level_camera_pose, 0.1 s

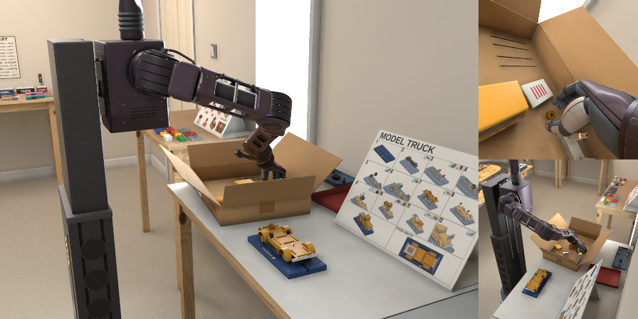R 102 544 1518, 0 100 0, 66 0 75, 30, tips 13 18 105, 20 60 105, 6 61 106, -8 34 55, -18 33 50. Base. Camera 575, 0 28 96, 100 1 0
R525636629500600500566500575030t500500500i500500500m500500500r500500500l500500500 B500500500

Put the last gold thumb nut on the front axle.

R525639629500600500566500575030
